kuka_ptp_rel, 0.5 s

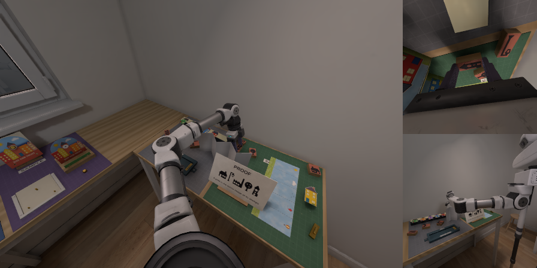R joints -18 83 84 77 79 88 -107, 756 -274 42, -22 -26 -94, 74 -68 1, 55. Torso joints 591. Base. Camera 254 -10 589, 75 -9 -65, -11 -99 0

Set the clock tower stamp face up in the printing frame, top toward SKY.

PTP_REL {A1 -3.78, A2 10.43, A3 -3.99, A4 9.70, A5 3.95, A6 2.83, A7 16.59}
GRIP(44.8)
